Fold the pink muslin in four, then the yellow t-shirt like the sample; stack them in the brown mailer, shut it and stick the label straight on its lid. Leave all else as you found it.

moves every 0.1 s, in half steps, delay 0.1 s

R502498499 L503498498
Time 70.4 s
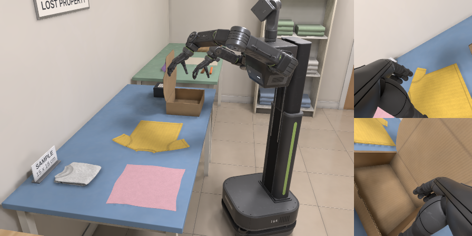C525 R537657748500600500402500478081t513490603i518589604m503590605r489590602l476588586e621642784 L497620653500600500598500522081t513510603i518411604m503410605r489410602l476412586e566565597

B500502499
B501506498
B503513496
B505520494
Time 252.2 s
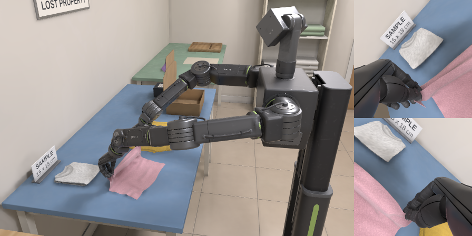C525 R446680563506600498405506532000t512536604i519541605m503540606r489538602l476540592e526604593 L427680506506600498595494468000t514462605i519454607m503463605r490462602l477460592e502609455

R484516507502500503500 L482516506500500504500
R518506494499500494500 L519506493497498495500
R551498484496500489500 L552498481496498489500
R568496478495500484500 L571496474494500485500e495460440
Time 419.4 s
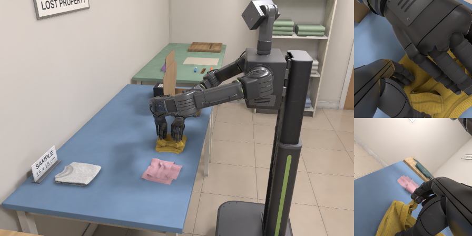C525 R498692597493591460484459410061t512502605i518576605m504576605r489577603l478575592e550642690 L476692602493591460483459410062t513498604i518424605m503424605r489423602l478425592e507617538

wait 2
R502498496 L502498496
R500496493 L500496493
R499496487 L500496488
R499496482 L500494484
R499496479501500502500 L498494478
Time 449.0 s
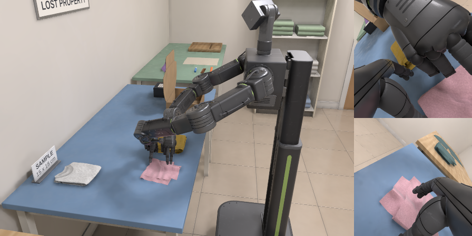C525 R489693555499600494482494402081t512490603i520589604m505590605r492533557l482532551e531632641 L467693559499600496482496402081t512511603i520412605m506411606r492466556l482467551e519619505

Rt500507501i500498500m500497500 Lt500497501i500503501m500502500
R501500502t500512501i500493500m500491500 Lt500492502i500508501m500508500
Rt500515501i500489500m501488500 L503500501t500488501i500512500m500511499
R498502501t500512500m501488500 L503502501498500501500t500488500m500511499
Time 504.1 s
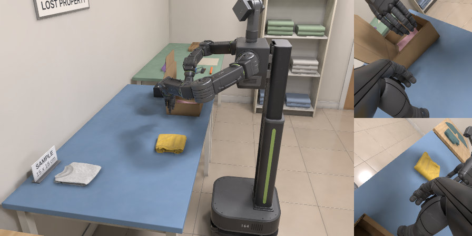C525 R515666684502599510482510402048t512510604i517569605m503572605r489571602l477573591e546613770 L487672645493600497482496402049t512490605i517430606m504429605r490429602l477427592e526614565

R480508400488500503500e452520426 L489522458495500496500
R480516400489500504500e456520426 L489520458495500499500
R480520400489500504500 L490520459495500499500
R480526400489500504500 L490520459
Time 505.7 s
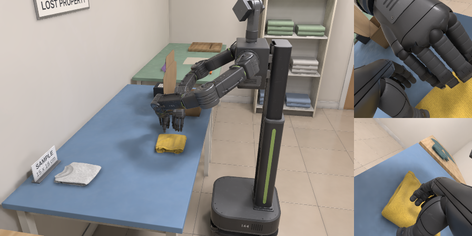C525 R500689620499599489482489402049t512508604i517570605m503570605r489571602l477573591e533636715 L480690622499599490482490402050t512491605i517430606m503429605r490429602l477427592e530619563

R499508494 L503502501
hold
hold
hold
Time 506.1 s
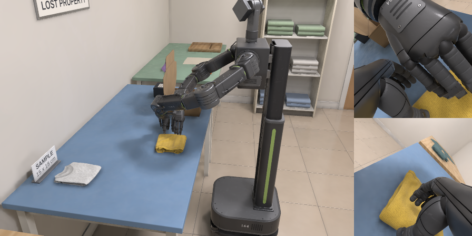C525 R500691618498599488483488402049t512508604i517570605m503570605r489571602l477573591e534637712 L480691621498599490482490402050t512491605i517430606m503429605r490429602l477427592e530620563

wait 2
R503498505 L502498503
hold
R503498505
hold
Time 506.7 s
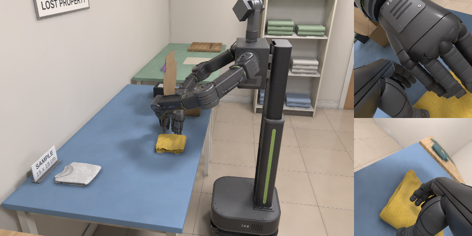C525 R500691618497599488482488402049t512508604i517570605m503570605r489571602l477573591e534637713 L480691622498599490482490402050t512491605i517430606m503429605r490429602l477427592e530620563

hold
hold
R503506501 L504504502
R503512501 L504512502
R503518501 L503520501
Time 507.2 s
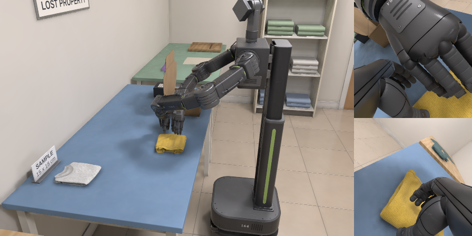C525 R500692618497599488483488402049t512508604i517570605m503570605r489571602l477573591e534637713 L480692622498599490482490402050t512491605i517430606m503429605r490429602l477427592e530620563

R503522501 L503524501
R503524501 L503524501
R503526501500502500500 L503524501499498503500
R503522501 L503522501
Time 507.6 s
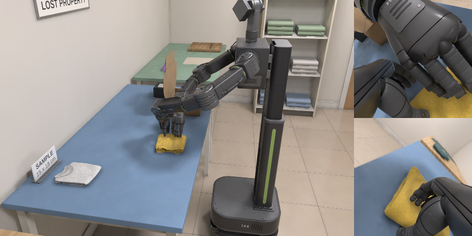C525 R500696618498599488482488402049t512508604i517570605m503570605r489571602l477573591e535639712 L480696622498599490482490402050t512491605i517430606m503429605r490429602l477427592e529622564

R503518501 L503518501
R503512501500500500500 L503512501500500500500
hold
hold
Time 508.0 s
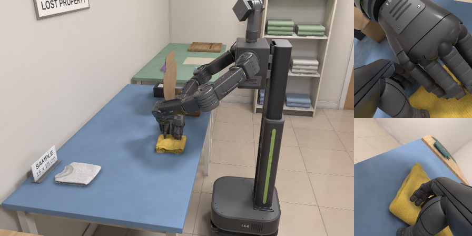C525 R500699618498599488482488402049t512508604i517570605m503570605r489571602l477573591e536641710 L480699622498599490483489402049t512491605i517430606m503429605r490429602l477427592e529623565

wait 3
R503500501i501500500 L503500501
L503502501
R503502501
Rm500501500
Lt501501500
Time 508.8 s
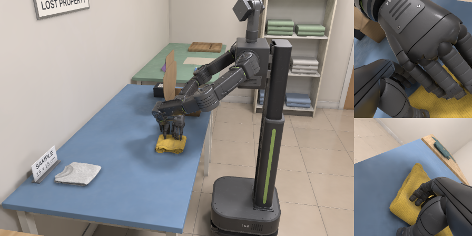C525 R500700618498599488482488402049t512508604i518570605m503570605r489571602l477573591e536641710 L480700622498599490483489402049t512491605i517430606m503429605r490429602l477427592e529624565

hold
Ri500501500 L501500502
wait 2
L503500501
Ri499500500
Rt500503500i500497500m500498500r500497500l500496500 Lt500498500i500502500m500503500r500503500l500503500
R502500499t500505500i500495500m500495500r500495500l500494500 L501500497t500495500i500505500m500505500r500505500l500506500
R501500497i500495500r500495500l500494500 L501500495m500505500r500505500
R501500495t500504500i500495500m500495500r500495500l500494500 L501500495t500495500i500505500m500505500r500505500l500505500
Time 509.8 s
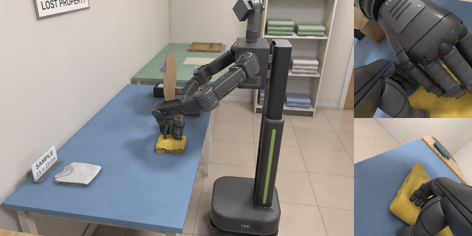C525 R500700618498599488482488402045t512511604i518568605m503569605r489569602l477569591e536641710 L480700621498599489483489402046t512491604i517432606m503432605r490431602l477431592e529624565

R501500495t500504500i500495500m500495500r500495500l500494500 L501500495t500496500i500505500m500505500r500505500l500506500
R501500495t500504500i500495500m500495500r500494500l500494500 L501500495t500496500i500506500m500505500r500505500l500506500
R500500496t500504500i500495500m500496500r500494500l500494500 L500500493t500496500i500506500m500505500r500505500l500505500
R500500496t500504500i500495500m500496500r500494500l500494500 L500500493t500496500i500506500m500505500r500505500l500505500
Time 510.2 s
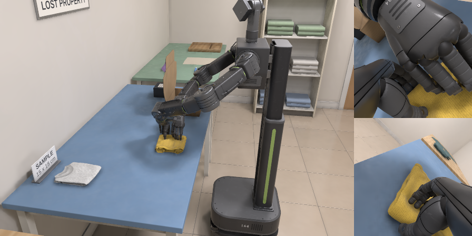C525 R500700616498599488482487402035t513516605i518563605m503563605r489562603l476561591e537641708 L480700620498599489482489402035t512486604i517438606m503438605r490438602l477438592e530624564

R501502495t500504500i500495500m500496501r500494500l501495500 L499500494t500496500i500506500m500505500r500505500l500505500
R501502495t500505500i500494500m500496501r500494500l501495500 L499502494t500496500i500506500m500505500r500505500l500505500
R501502495t500505500i500494500m500496500r500494500l500495500 L500502493t500496500i500506500m500506500r500505500l500505500
R500502496t500505500i500494500m500495500r500494499l500496500 L500500493t500496500i500506500m500506500r500505500l500505500
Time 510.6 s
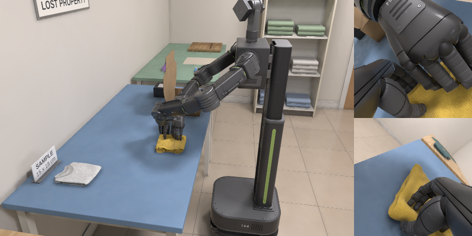C525 R499700615498599488482487402025t513520605i518558606m503558605r489555603l477554591e537641707 L480700619498599489482489402024t512481604i517446606m503444606r490444602l477444592e530624564

R500502496t500505500i500493500m500495500r500494499l500496500 L500500493t500496500i500507499m500506499r500505500l500505500
R501502495t500505500i500493500r500494500l500495500 L499502494t500496500i500507499m500506499r500505500l500505500
R501502495t500506499i500492499m500495500r500495500 L499502494t500495500i500507500m500506500r500505500l500505500
R501502495t500507499i500491499r500494500l500495500 L500502493t500495500i500506500m500505500r500505500l501505500
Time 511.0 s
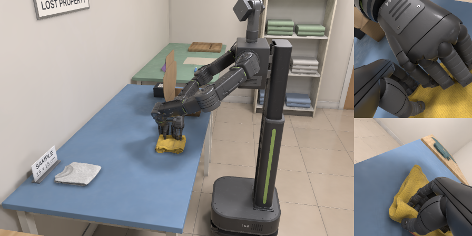C525 R499699614498599488482487402016t512524605i518552606m503553605r489548602l477549592e537641705 L479700618498599490482489402013t512477604i518452606m503451605r490450602l476451592e530624564

R500502493t501508499i500492499m500496500r500494499l500495500 L500502493t500494500i500508498m500506500r500505500l501505500
Rt501503499i500492498m500495500r500494499l500495500 L500504493t500493499i500508497m500507499r500505500l500505500
R501504495i500491497r501494499l501496500 L500502493t500497500m500507499r500505500l500505500
R501502497i500497499m500495500 Lt500494499i499504499m500503499r500506500
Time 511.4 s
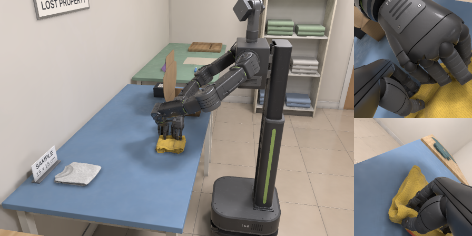C525 R499699612498599488482487402011t511524605i518546606m503548605r489543603l476543592e537641703 L479700616498599490483489402007t512475605i518456606m503456607r490456603l477457592e531623563

Rm500495500 Lt501488497i499506498m501503498
Ri499499500m500495500l500499500 Lt501483495i499509497m501504497
Rt501505499m500495500 Lt501483495i499510496r500502499
Rt502510498i499496499m500499499 L502502499m500505497
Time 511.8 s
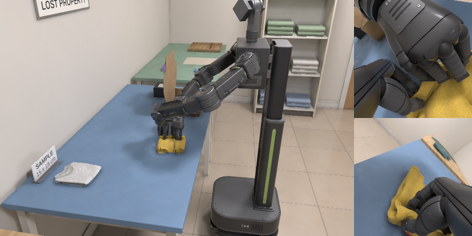C525 R499699612498599488482488402010t511522605i518544606m503544606r490540602l477540592e537640703 L479699616498599490483489402004t513474605i518456606m504457606r490461603l477460592e531623563

Rt502515497i499494498m501498499
Rt503519495i499492497m501497498
hold
Ri500492497
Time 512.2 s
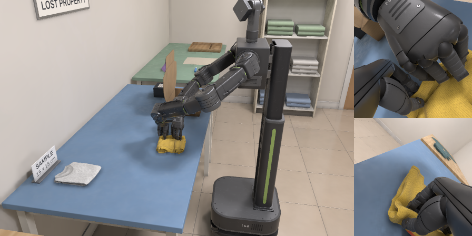C525 R499699612498599488482488402006t511524605i518543606m504544605r490539602l477540592e537640703 L479699616498599490482489402004t513473605i519457606m503457606r489461603l477460592e531623563

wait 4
R503498501 L502498499
R504492502502500499500 L500492500
R504482502 L500482500502500499500
R502474503502500499500 L501474502
R503468505502500499500 L502466503503500501500
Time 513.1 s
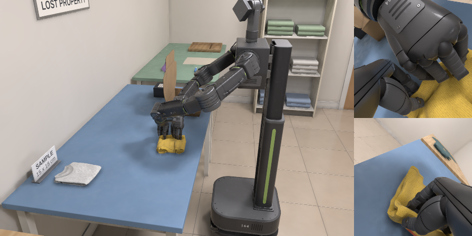C525 R499698612498599489482488402006t512525605i518543606m504544605r490540603l477540592e537640703 L479698616498599490482490402003t513473605i519457606m503457606r489461603l477460592e531623563

R503464505502500499500 L502464503503500501500
R505464504504500500500 L503462505504500500500
R505464504505500501500 L504464502505500501500
R505464504507500503500 L504464502
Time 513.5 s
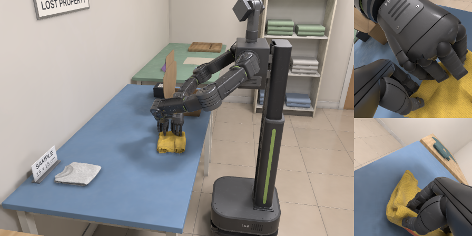C525 R499693612498599490482490402005t512525605i518543606m504544605r490540603l477540592e535637705 L479692616498600492482491402003t513473605i519457606m503457606r489461602l477460592e532621561

R505464504505500504500 L504464502504500502500
R505464504505500504500 L504464502504500502500
R504464502507500503500 L504464502505500504500
R505464501 L505464504
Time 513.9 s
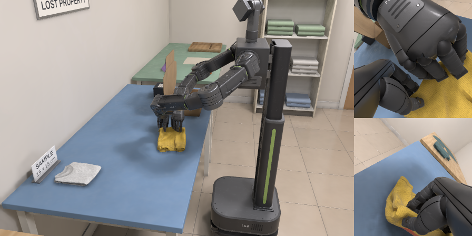C525 R499686613496600493482493402005t512525605i518543606m504544605r490540603l477540592e533634706 L479686616497600494483494402003t513473605i519457606m503457606r489461602l477460592e533619559

R505466501505500501500 L505466504504500502500
R507472503504500502500 L504472502504500502500
R505478504 L504480502
R504486502 L504488502
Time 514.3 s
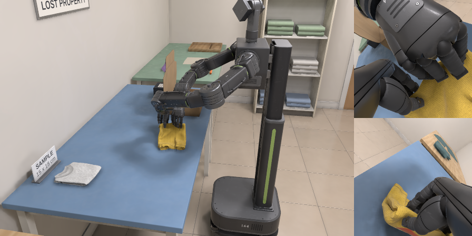C525 R499681613495600497482496402005t512525605i518543606m504544605r490540603l477540592e531630707 L480681617495600497483496402003t513473605i519457606m503457606r489461602l477460592e535617557

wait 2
L501498502
hold
L501496502
R504492502503500501500 L504492502
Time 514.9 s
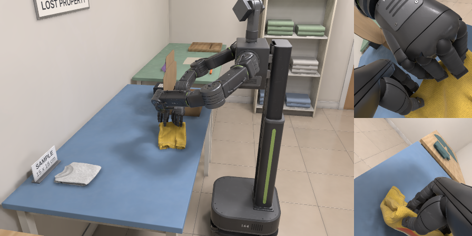C525 R499679613495600497482496402005t512525605i518543606m504544605r490540603l477540592e531629707 L480679617495600497483496402003t513473605i519457606m503457606r489461602l477460592e535616557

R504484502e495484499 L504484502501500502500
R505474504 L505476504
R504468507501500502500 L504468507504502502500
R506462510502500503500 L505462509
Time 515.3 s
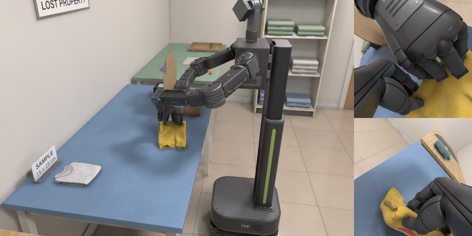C525 R500677613494600498482497402005t512525605i518543606m504544605r490540603l477540592e530627707 L480677617494600498483497402003t513473605i519457606m503457606r489461602l477460592e536616556

R505456513504500502500 L505456513504500502500e501480495
R507452516504500502500 L507452516504500502500
R508448518504502502500 L508448518504500502500
R510448520504500502500 L510448520504500502500
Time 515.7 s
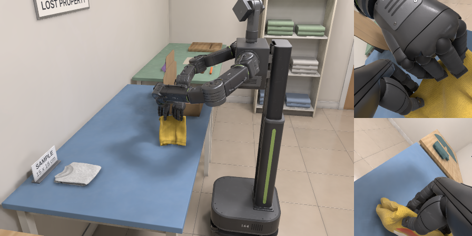C525 R500670615493600500482499402005t512525605i518543606m504544605r490540603l477540592e528623709 L480670619493600500482499402003t513473605i519457606m503457606r489461602l477460592e536613555

R509448523504500502500 L509448523502500503500
R512450528502500503500 L509450527502500503500
R512448532502500503500 L510450533502502503500
R513450537502500503500e493470535 L511450538502500503500
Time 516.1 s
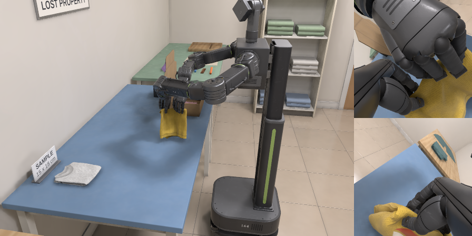C525 R501661619491600502482500402005t512525605i518543606m504544605r490540603l477540592e527619713 L482661622491600502482500402003t513473605i519457606m503457606r489461602l477460592e537610554

R512450539502500503500e492458537 L513450541500500504500
R514454543e493458539 L514454543
R513456546502500503500 L513456546500500504500
R514462547 L513462546
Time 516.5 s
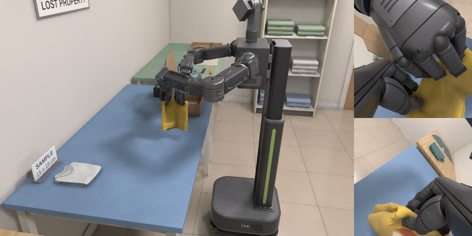C525 R503653626489599503482501402005t512525605i518543606m504544605r489540603l477540592e525612721 L483653629488599502482500402003t513473605i519457606m503457606r489461602l477460592e535608555

R512466548499500503500 L512466548502500503500
R512472548499500503500 L512472548
R512476548 L512476548
R513480550 L512480551
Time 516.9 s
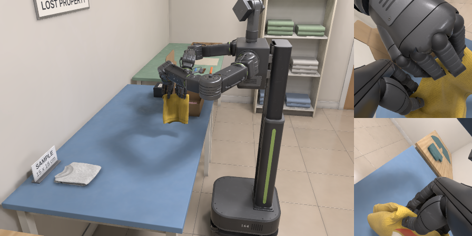C525 R505647634487599502482500402005t512525605i518543606m504544605r489540603l477540592e526609729 L485647637487599503482500402003t513473605i519457606m503457606r489461602l477460592e532607558

R513482553 L512482551
R513482553 L513484553
R514484555 L514484555
R515486556 L515484556e472492531
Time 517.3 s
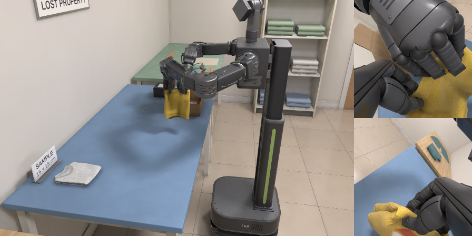C525 R507643643486599502482500402005t512525605i518543606m504544605r489540603l477540592e527608738 L487643646487599503482500402003t513473605i519457606m503457606r489461602l477460592e528606562

R513486557 L513486557e471492533
R514486559 L514488559e470494536
R514488559 L514488559e470492539
R512492556 L512492556
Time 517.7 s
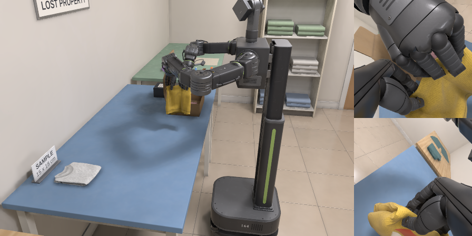C525 R509641652486599502482500402005t512525605i518543606m504544605r489540603l477540592e530607747 L489641656487599503482500402003t513473605i519457606m503457606r489461602l477460592e523605568

R512494551 L512492551
R511496547 L510494545
R510496541e520492537 L510496541
R508498533 L508498533
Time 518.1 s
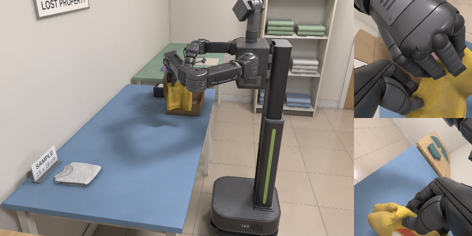C525 R510640662486599502482500402005t512525605i518543606m504544605r489540603l477540592e534607756 L491640665487599503482500402003t513473605i519457606m503457606r489461602l477460592e518604574

R507498524502500499500 L506498526
R506498515
R504498507
L503500501
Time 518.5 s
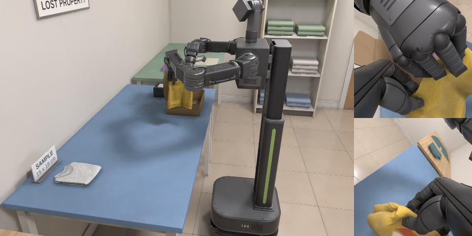C525 R511640667487599503482500402005t512525605i518543606m504544605r489540603l477540592e537606760 L491640670487599503482500402003t513473605i519457606m503457606r489461602l477460592e516604577

hold
hold
hold
L503498501
hold
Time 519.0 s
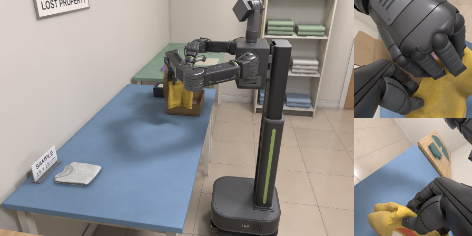C525 R511640667487599503482501402005t512525605i518543606m504544605r489540603l477540592e537606760 L492640670487599503482500402003t513473605i519457606m503457606r489461602l477460592e516604577

hold
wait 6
R504498507 L504500507
R504498514501500502500 L504500514501500502500
R504498523 L504498523
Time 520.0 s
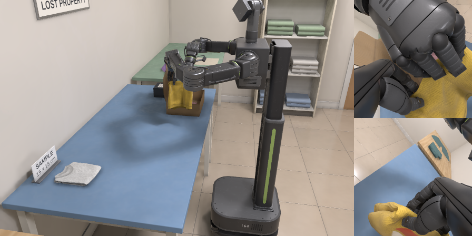C525 R511640667487599503482501402005t512525605i518543606m504544605r489540603l477540592e537606760 L492640671487599503482500402003t513473605i519457606m503457606r489461602l477460592e516604578

R506500529503500501500 L506498529503502501500
R508500537503502501500 L506498538504502502500
R507500543505502501500 L507500543505500501500
R508498549 L508500549505500501500
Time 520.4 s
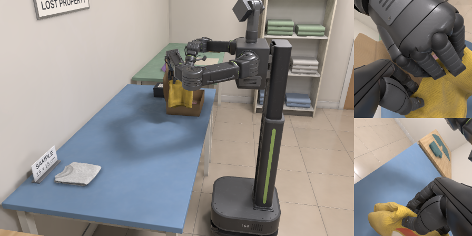C525 R512640673486599505482502402005t512525605i518543606m504544605r489540603l477540592e539606764 L492640676486599505481502402003t513473605i519457606m503457606r489461602l477460592e514605581

R508498553505500501500 L510500552505500501500
R510498557505500501500 L510498557505502501500
R511500558507500500500 L512498560505502501500e484500547
R512500560507502500500 L511500561505500501500e484496547
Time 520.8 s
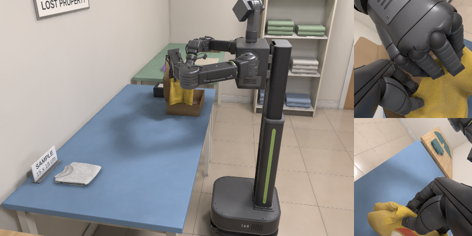C525 R513640682485599508481505402005t512525605i518543606m504544605r489540603l477540592e545606771 L494640686486599508481505402003t513473605i519457606m503457606r489461602l477460592e511605588

R512500560507502500500 L512500560505500501500
R511498558507502500500 L511500558508500502500
R511496558 L511496558508502502500
R511498558507500500500e542492531 L511500558508502502500
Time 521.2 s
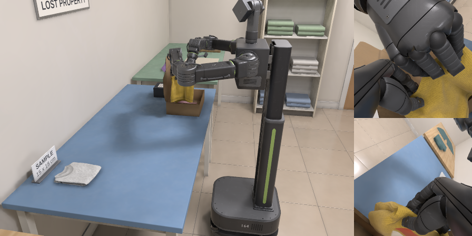C525 R515640693485598511480508402005t512525605i518543606m504544605r489540603l477540592e552605777 L495640697485598511481508402003t513473605i519457606m503457606r489461602l477460592e509605596

R511500558509502499500e541490529 L511500558510502501500
R513502557513502499500e536488525 L513502557512502500500
R513504557513502499500e538490524 L513502557513502499500
R513504557512502497500 L513504557513502499500
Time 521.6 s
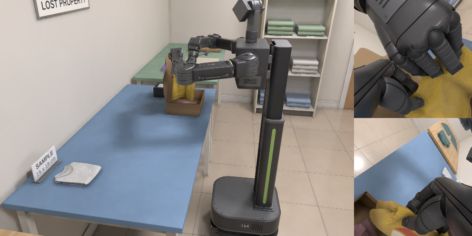C525 R517640704485597517480514403005t512525605i518543606m504544605r489540603l477540592e560604783 L497640708485597517479513403003t513473605i519457606m503457606r489461602l477460592e507606604

R512504560514502496500 L511506558513502499500
R512506560514504496500 L514508559514502496500
R513508557515504498500 L513508557515502498500
R512510556513502499500 L512510556515502498500
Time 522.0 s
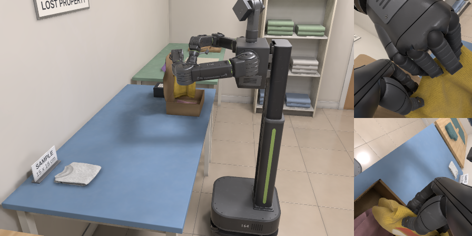C525 R519641715487596525478521405005t512525605i518543606m504544605r489540603l477540592e567603787 L499641719487596524478521405003t513472605i519457606m503457606r489461602l477460592e507609612

R513510553515502498500e534488517 L511510554513502499500
R511512549512502497500e531486514 L511512549513502499500
R510514545512502497500e528488511 L510514545513502499500
R509520543512502497500 L509522543512500497500
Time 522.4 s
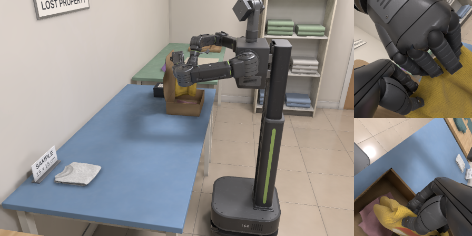C525 R520644725489594532478529407005t512525605i518543606m504544605r489540603l477540592e574601790 L501643729489594532477529407003t513472605i519457606m503457606r489461602l477460592e507613619

R511528542512502497500 L510528541511502498500
R510534541511502498500 L509536539509502499500
R511540538509502499500 L510540536510502501500
R508542533509502499500 L508544533509500499500
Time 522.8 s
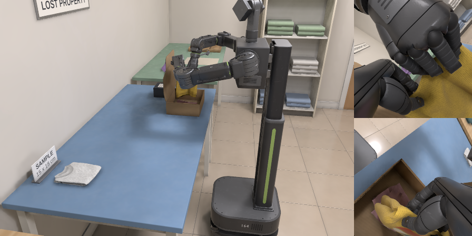C525 R522649733491592538477535409005t512525605i518543606m504544605r489540603l477540592e579601792 L502649737491592538477535409003t513472605i519457606m503457606r489461602l477460592e509619625

R507542528509502499500 L507542528509500499500
R506536522509502499500 L506538522509500499500
R506532518 L506534518
R505526513504500500500 L505526513504500500500
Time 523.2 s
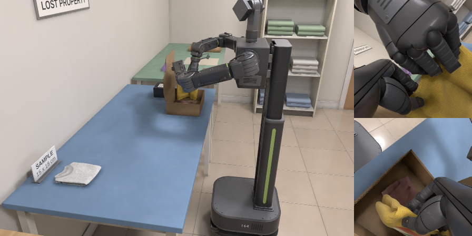C525 R523656739492590543476540411005t512525605i518543606m504544605r489540603l477540592e582604793 L503656742491590542477540411003t513472605i519457606m503457606r489461602l477460592e512625630

R505520509504500500500 L505520509504500500500
R505512504 L502512503
R503504501
hold
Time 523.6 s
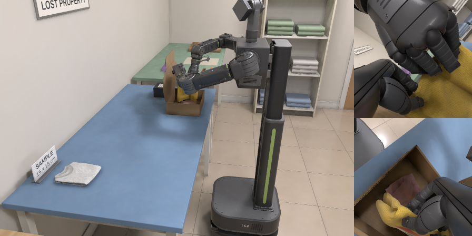C525 R523660741492589544477541412005t512525605i518543606m504544605r489540603l477540592e583605793 L504660744492589544477541412003t513472605i519457606m503457606r489461602l477460592e513628632

hold
L503498498
hold
hold
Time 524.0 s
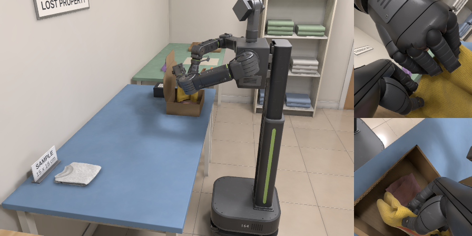C525 R523660741492589544477542412005t512525605i518543606m504544605r489540603l477540592e583605793 L504660744492589544477542412003t513472605i519457606m503457606r489461602l477460592e514629632

hold
hold
hold
hold
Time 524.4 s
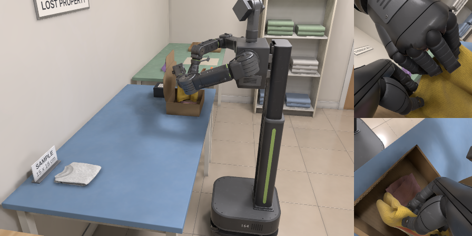C525 R523660741492589544477542412005t512525605i518543606m504544605r489540603l477540592e583605793 L504660744492589544477542412003t513472605i519457606m503457606r489461602l477460592e514629632

hold
hold
hold
R504498502 L504498502
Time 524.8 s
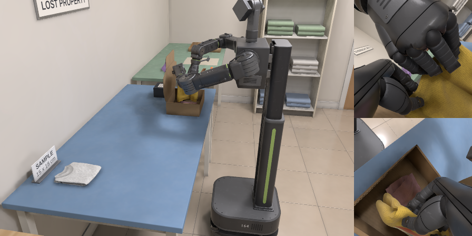C525 R523660741492589544477542412005t512525605i518543606m504544605r489540603l477540592e583605793 L504660744492589544477542412003t513472605i519457606m503457606r489461602l477460592e514629632

R504498507 L504498507498500501500
R506498515498500501500 L506498515
R507498519497500502500 L507500519497500502500
R507500524496500500500 L509500523e504490530
